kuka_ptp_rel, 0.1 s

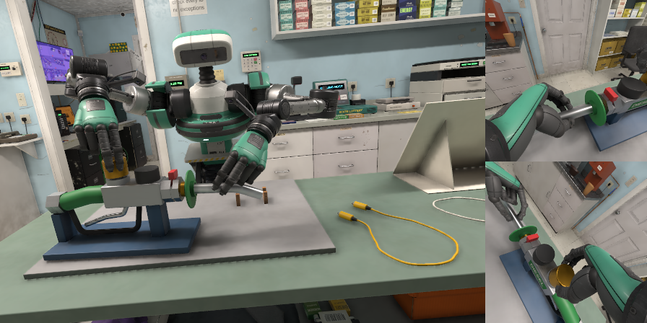R joints 126 39 -108 77 100 -58 14, 662 -161 202, -3 -2 -100, 91 41 -3, 39, tips 15 19 124, 24 74 125, 6 73 125, -10 40 61, -21 40 56. L joints 93 41 -80 84 79 -40 52, 676 60 133, 3 -60 -80, -100 5 -7, 14, tips 15 -31 124, 24 -59 124, 6 -61 125, -10 -43 56, -22 -42 51. Torso joints 178. Base. Camera 1233 111 329, -97 0 -26, 2 100 -9

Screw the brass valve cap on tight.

R: PTP_REL {A1 2.28, A2 -2.89, A3 -3.40, A4 0.11, A5 -2.62, A6 -2.92, A7 13.17}
R: GRIP(24.6)
R: SET_ring({ring_x 0.1, ring_y -0.1, ring_z -1.3})
L: PTP_REL {A1 -0.06, A2 0.01, A3 -0.01, A4 -0.03, A5 0.03, A6 0.05, A7 -0.05}
L: GRIP(0.0)
